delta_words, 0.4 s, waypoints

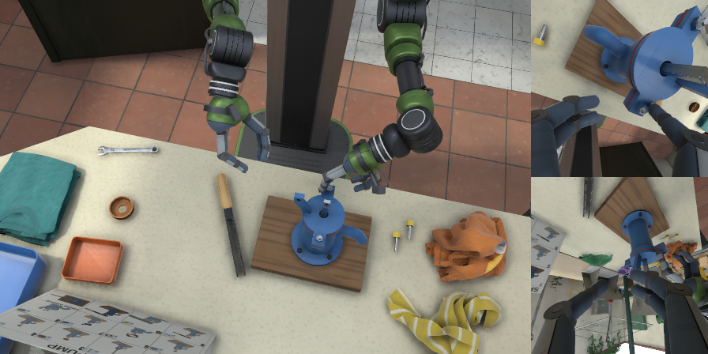R -22 951 534, 43 71 -56, 79 0 61, 30, tips 0 -24 146, 12 23 147, -12 23 146. L 186 1071 531, -30 95 -7, -92 -31 -23, 65, tips 0 49 146, 12 -33 135, -12 -33 134. Camera 1277, 1 89 46, 100 -1 0

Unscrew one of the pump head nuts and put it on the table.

R right 0 open 1t500500500i500500500m500500500 L left 11 up 18 near 3 tipaway 1 ccw 1 tipright 3 close 14t500501500i500518496m500518496
